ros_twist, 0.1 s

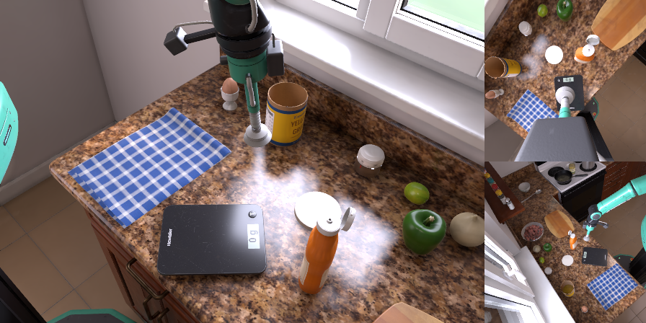R 530 125 308, 14 4 -99, -2 -100 -4, 40. Camera 477 -347 769, 4 67 -74, 100 -4 2

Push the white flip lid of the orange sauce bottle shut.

twist: {linear: {x: 0.205, y: -0.135, z: -0.027}, angular: {x: -0.06, y: -0.12, z: 0.26}}
gripper: {position: 0.040}
